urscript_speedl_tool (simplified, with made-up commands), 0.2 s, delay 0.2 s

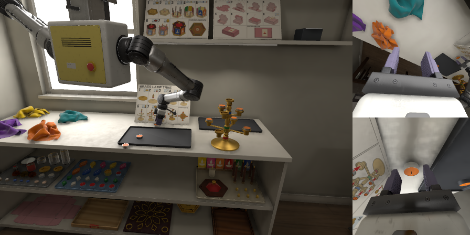R -124 533 1349, -25 97 -5, 18 0 -98, 52. L -737 188 1406, 0 100 0, 95 0 31, 52. Base. Camera 570, 0 35 94, 100 -1 0

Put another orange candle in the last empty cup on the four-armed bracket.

right: speedl(in_tool([0.007, -0.002, 0.020, 0.00, 0.00, 0.00]), a=5)
right: rq_move(114)
left: speedl(in_tool([0.000, 0.000, 0.000, 0.00, 0.00, 0.00]), a=5)
left: rq_move(113)
set_base([0.000, 0.000, 0.00])
